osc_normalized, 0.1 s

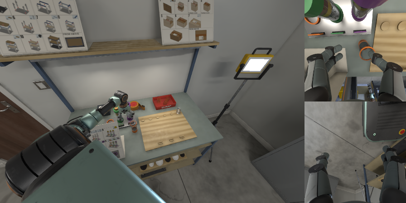R 71 -277 642, 14 -4 -99, 5 100 -4, 126, tips 0 -75 146, 12 74 147, -12 74 147. L 420 526 1019, 1 1 -100, 72 -69 0, 63, tips 0 41 145, 12 -39 146, -12 -39 147. Base. Head 35 43. Camera 108 51 1700, 60 42 -68, 57 -82 1

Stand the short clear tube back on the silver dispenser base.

[0.005, -0.001, -0.001, 0.001, 0.004, 0.000, -1.00, 0.000, 0.000, 0.000, 0.000, 0.000, 0.000, 0.000, 0.000, 0.000, 0.009, -0.002, -0.003, 0.000, 0.004, 0.000, 0.00, 0.000, 0.000, 0.000, 0.000, 0.000, 0.000, 0.000, 0.000, 0.000, 0.004, -0.001, -0.001, 0.000, 0.000]
